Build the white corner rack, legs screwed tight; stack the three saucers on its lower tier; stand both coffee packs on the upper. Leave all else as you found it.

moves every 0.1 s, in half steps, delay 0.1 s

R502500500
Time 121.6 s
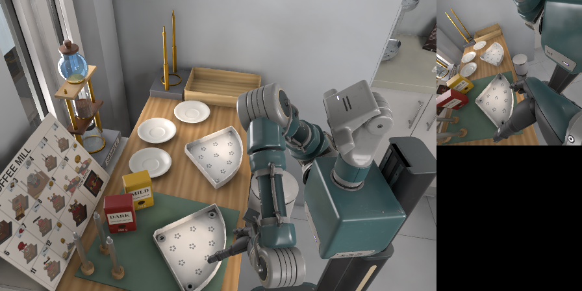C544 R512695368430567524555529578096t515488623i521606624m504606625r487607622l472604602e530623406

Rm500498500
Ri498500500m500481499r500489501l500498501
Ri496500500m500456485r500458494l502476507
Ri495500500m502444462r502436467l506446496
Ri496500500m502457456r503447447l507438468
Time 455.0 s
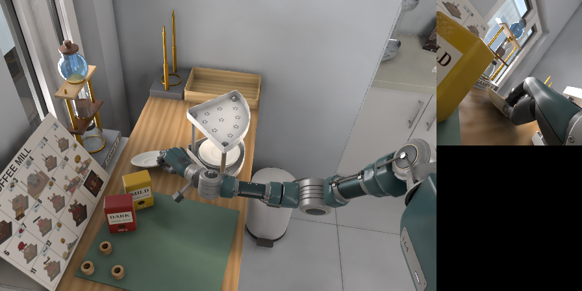C544 R463730469448569550451428548000t517542622i520554625m505551624r487549621l472551610e584717424

R515392483512500511500t502528485i499476487m500491495r501496498
R522388477511500513500e512498518
R537396462512496511500
R551412447512492509500
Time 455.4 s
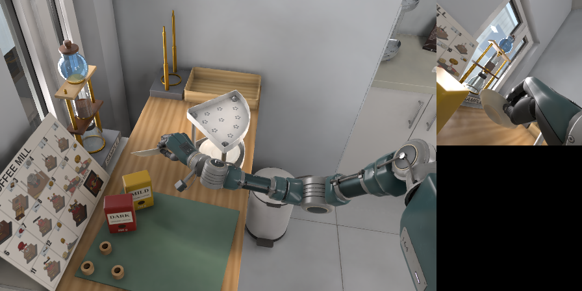C544 R465712466444562554455422543000t518542621i521554625m504551624r488549621l472551610e586717426

R566440428511488507500
R577462418507486504500t500527485i499475486m500490494
R585488416506482501500
R590506422504478501500e599516517
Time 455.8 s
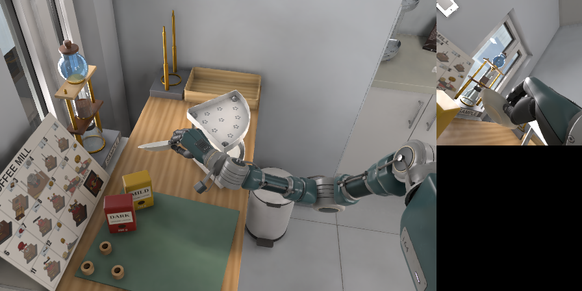C544 R477698453437556553456417535000t518542621i520554625m504551624r488549621l472551610e596721428

R598520432504476501500e615508525
R602524441504474501500
R607526451505474503500t499526486
R611526460507472504500
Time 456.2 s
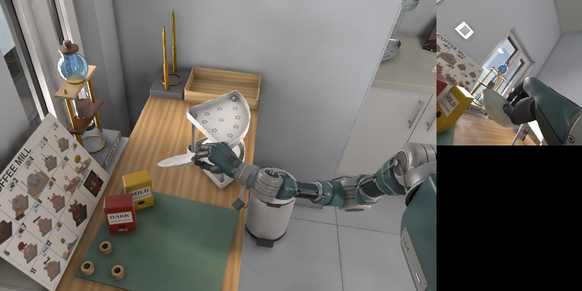C544 R496701439429555544451416526000t518542621i520554625m502550623r488548620l472551610e619723432

R616526468508472502500e653464514
R616524474508472502500e654450504
R617522485506474501500
R619518495505476503500
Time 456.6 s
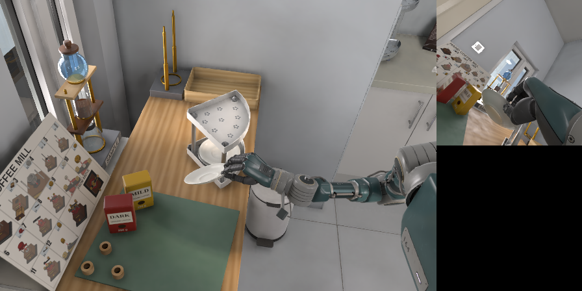C544 R518706432421552532449415512000t517542621i520554625m502550623r488548620l472551610e648717434

R607510511505482503500t498526487m503490494
R592508521505488503500
R581506531503492503500e538524326
R586502545505496503500e517518343
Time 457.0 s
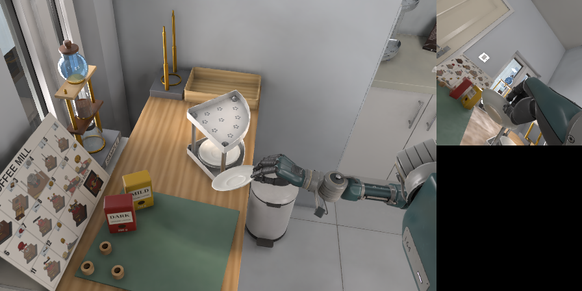C544 R541708434415549522451413502000t517542622i520554625m502550623r488548620l472551610e675713405

R588492560507500504500t497527486i499475487
R574486581508502500500
R552488596509504496500
R530500609511502497500t496526486m503489493r500498499
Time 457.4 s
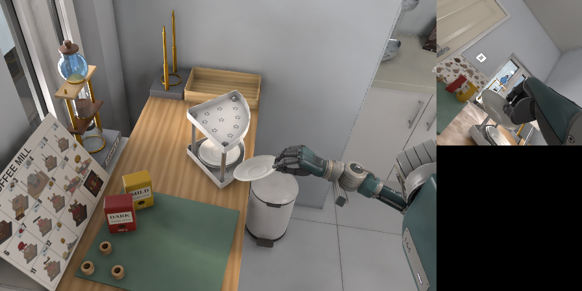C544 R557706448415547524451413498000t517542622i520554625m502550623r488548620l472551610e678712396

R515514611512498501500e460528550
R512528608511492505500e440540551
R515536603513486507500m500491494
R520542590511484507500
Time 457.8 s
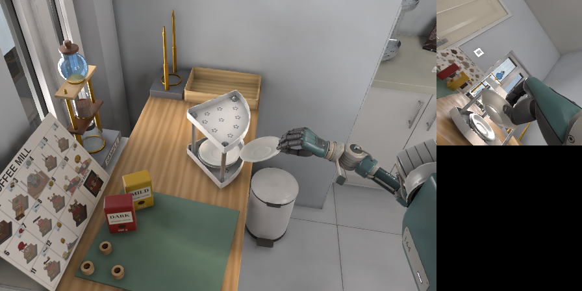C544 R561710471414545525452413489000t517541622i521554625m506550624r487548620l472551610e669717407

R524544574507482506500
R526544552503482503500
R522538535501484502500
R513522516
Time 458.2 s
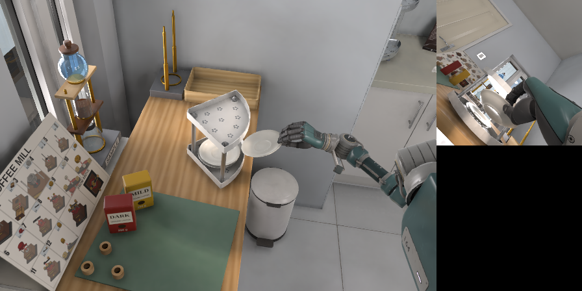C544 R566719485410541516457412480000t517541622i521554625m508551624r487549621l472551610e662718417

hold
R501498496
hold
hold
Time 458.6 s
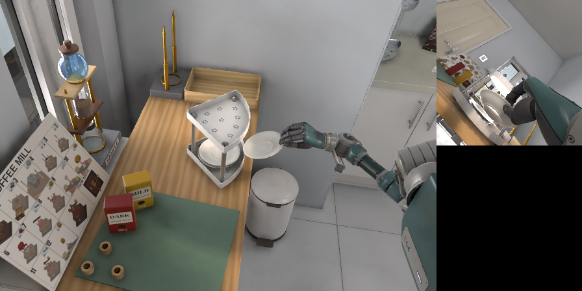C544 R567721486409540514458412479000t517541622i521554625m508551624r487549621l472551610e662718418

hold
Rt495526486i498476487m497489493r501496499
R497498497
hold
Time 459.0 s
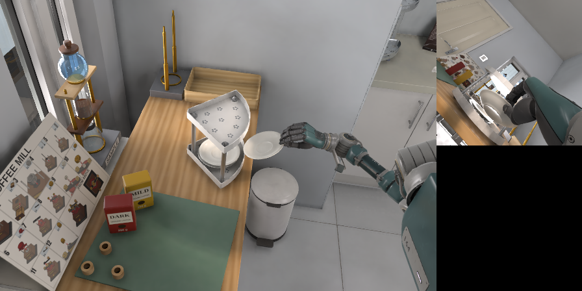C544 R567721486410541514457412479000t517541622i521554625m504551624r487549621l472551610e662718418

R497498497t495526487m503489493r501495497
hold
hold
hold
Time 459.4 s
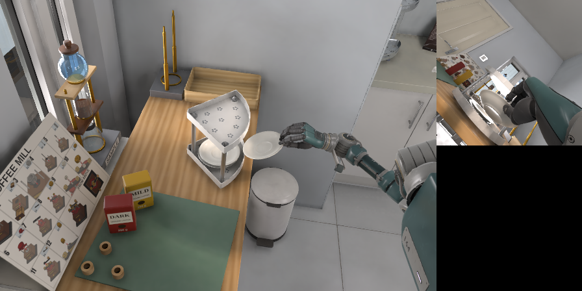C544 R567721486410541514457412479000t516541622i521553625m502550623r487548621l472551610e662718418

R470500503502496500500
R438502507504494501500
R414502513504492501500m503489492r501496498
R408504514504494499500e434508547
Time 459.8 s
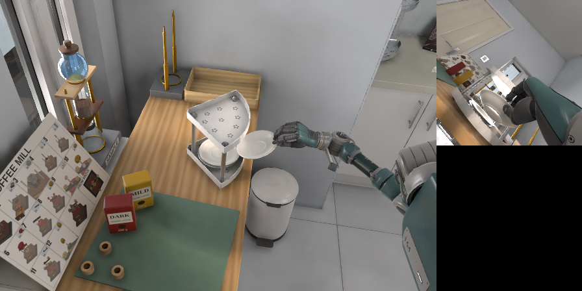C544 R559721487409540512458412477000t516541622i521553625m502550623r487548621l472551610e659719422

R410502512504494499500e433506543
R417502510t494526486m500489493e436504539
R428502508502496500500e442500533
R436504507
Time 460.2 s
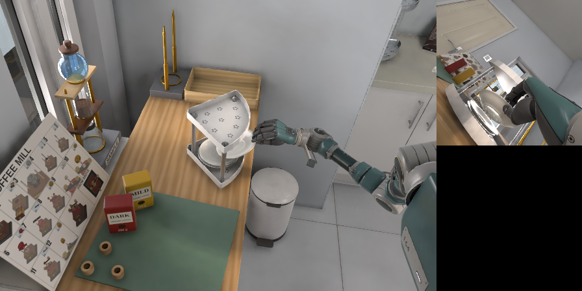C544 R539722490409540509459413473000t516541622i521553625m502550623r487548621l472551610e643720432

R445504507m503488492
R449506506
R455510505
R462516503m500489493
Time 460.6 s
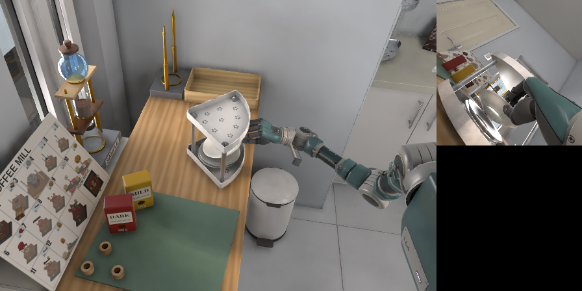C544 R529724492409540508459413472000t516541622i521553625m505551623r487548621l472551610e634720435

R473522501
R484522500498502500500
R494516499492506492500i498478488m497491494
R501510496484510483500
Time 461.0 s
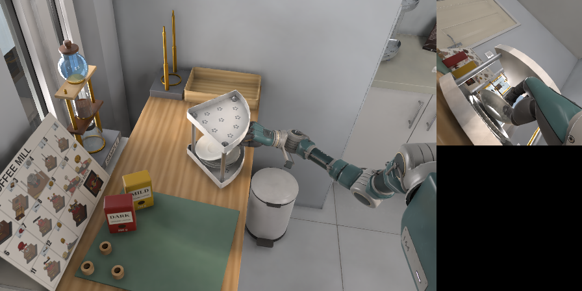C544 R525728492409541509458413474000t516539622i521552625m508550623r487548621l472551610e630720436

R503508497477514478500
R505510497475516475500
R505512497477518476500
R505512497479518478500e541478519
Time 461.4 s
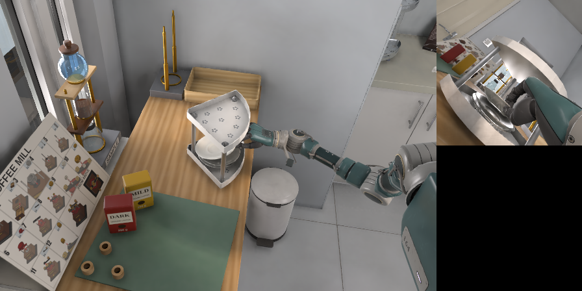C544 R526732492419558510441419494000t515538623i520551624m507550622r487549621l472551610e640717438

R505510497482516481500t497530485i499481489m498491495r502495498e534476521
R505510497485514486500
R505508497490510489500
R503506497494506492500t498532483i499484491r501494497
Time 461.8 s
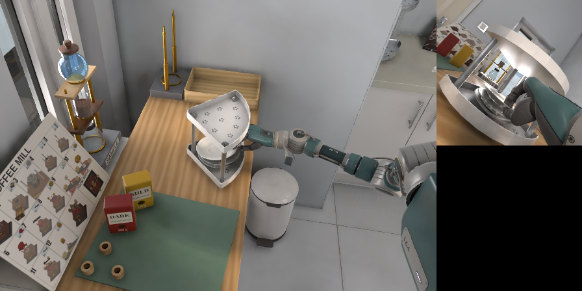C544 R526734492427567511433426507000t514537623i520549623m508550622r488550622l472551610e645714441

hold
Rt499533483i499486492
hold
R500500498
Rt500533483i499486493m497491495
Rt499518493i499493497m498495497r500497498
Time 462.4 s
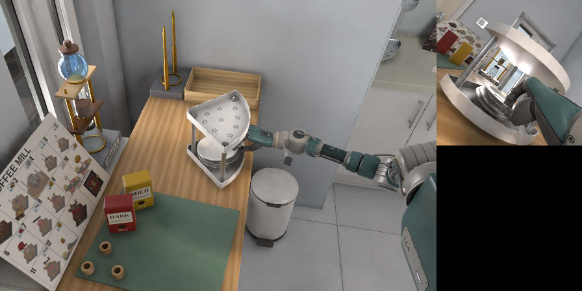C544 R527735492428569511432428510000t514536623i521548623m508550622r488550622l472551610e647711443

R498496500t501500500i501500500m501500500r500499500
R498494500t500499500i501500500m502501500r500501500l500501500
R498490500t500499500i501501500m501502500r500502500l500502500
R500490498t500500499i500503500m501503500r500503500l500503500
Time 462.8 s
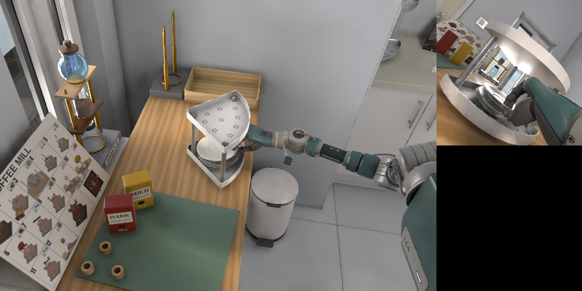C544 R527735492429569511432428510002t514533624i521549623m508550623r488551622l472551610e647711443

R505490497t500499499i500505500m501504500r500504500l500504500
R512494495t501497500i500510502m500507502r500510500l500509500
R520494495i500510502m498508502l500512500
R529494493i500509502r500508500l500509500
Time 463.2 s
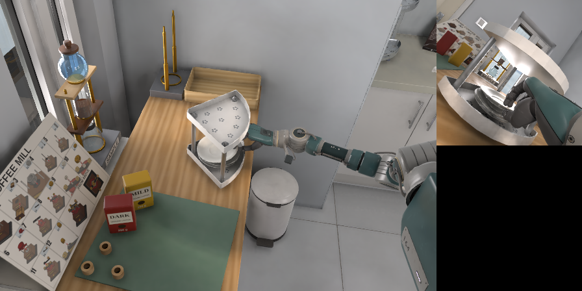C544 R528733492429569511431428510011t514530624i521555624m509557624r488558622l472558610e649710443

R535494492t501500500m497504501
R539496493t501501501
R539496491t500501500i500501500m498502500
R535496492m499501500
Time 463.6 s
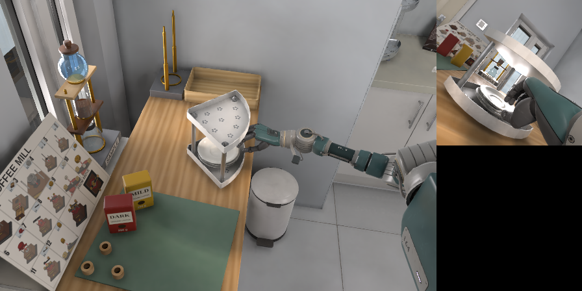C544 R535732491428569511432428510017t515530624i521562625m505562625r488563622l472565610e655709441

R527496492t500501500
R516498496
R502498499
R490500499
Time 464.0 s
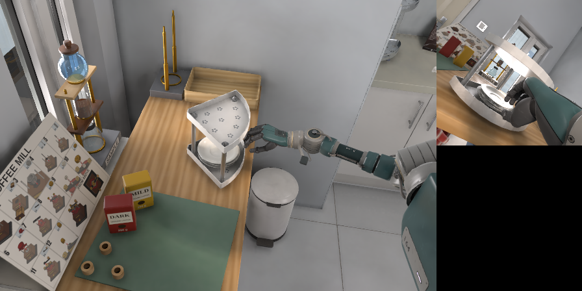C544 R539732490428569511432428510017t515531624i521562625m505563625r488563622l472565610e658709439

R479500501
R477502502
R477504502
R479504501
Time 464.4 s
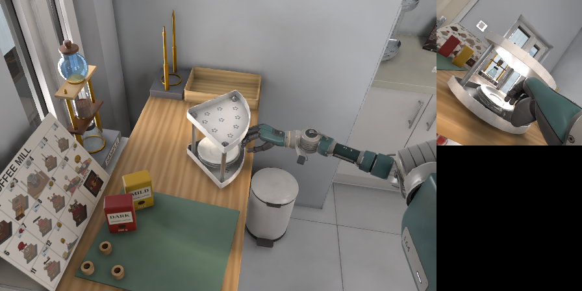C544 R536732490428569510432428510017t515531625i521562625m505563625r488563622l472565610e655709441

R480504499
R484504500
R490504499
R494500499
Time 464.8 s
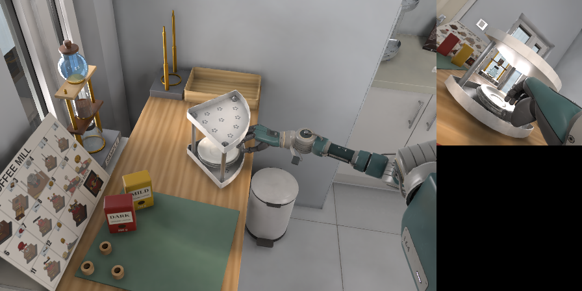C544 R532733491429569510432428510017t515531625i521562625m505563625r488563622l472565610e652710442

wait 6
R502498499
hold
hold
hold
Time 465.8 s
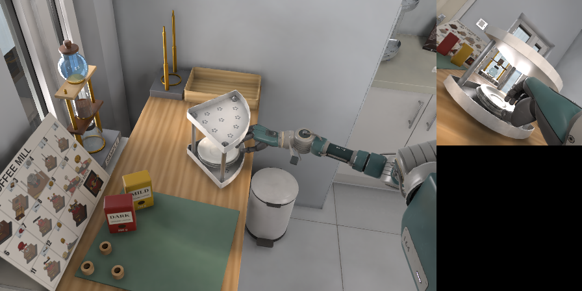C544 R532734491429569511432428510017t515531625i521562625m505563625r488563622l472565610e651710442

R507492496t500494500i500506500m499506500r500505500l501506500
R518486494t500489500i500512500m499511500r500511500l501510500e516496496
R535482492498502500500t500484500i500516501m500516501r500514500l500513500e529492491
R549480488t500482499i500518500m500518500r500513500l500518500
R556474481498502501500t500482500i500517500m500518500r500515500l500516499
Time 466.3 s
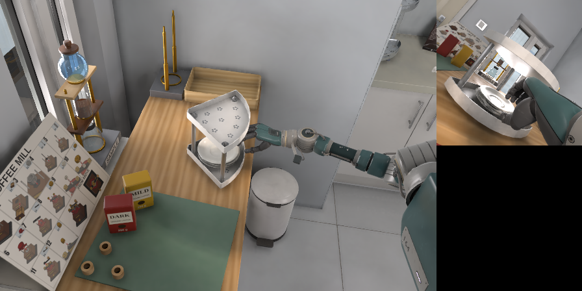C544 R535732491429569511431428510036t515521625i521573625m504573625r488573622l473574610e655709442

R559466472496504501500r500514500
R564458452491508502500m500506500l501504499
R563452431485510500500i500502500l500502499
R554454409479512503500l500502499
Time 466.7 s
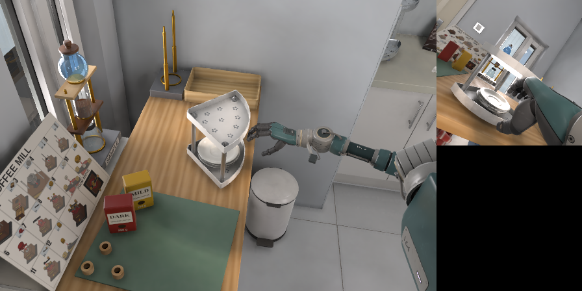C544 R549724483429569510433428517071t515504625i521589625m504590625r488590622l473590609e673699436

R537460396472512503500l500502499
R513482400472506503500l500500501
R488504410475498500500
R456532423482486497500l500500501
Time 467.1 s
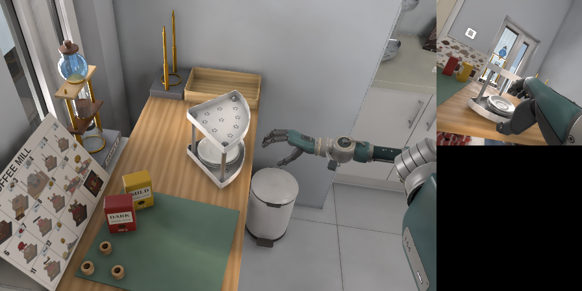C544 R556718466428570504435431533072t515503625i521590625m504590625r488591622l473592608e683688434

R434548425484478498500l500501500
R417556427484476500500
R411554422481478501500
R400544423476486504500l500501500
